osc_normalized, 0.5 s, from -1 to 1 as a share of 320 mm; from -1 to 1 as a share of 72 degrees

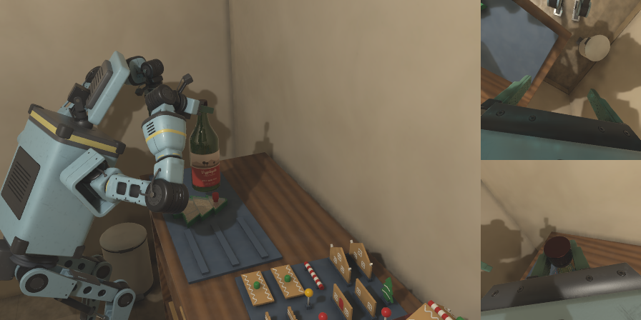R 443 -371 380, 90 14 -42, 15 -99 -1, 35. L 467 19 245, 0 0 -100, 0 100 0, 110. Base. Camera -364 -1526 855, 57 69 -43, 76 -65 -3

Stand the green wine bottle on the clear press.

[-0.203, -0.030, -0.048, -0.005, 0.002, 0.010, 0.59, 0.000, 0.000, 0.000, 0.000, 0.000, 0.000, -1.00, 0.000, 0.000, 0.000]
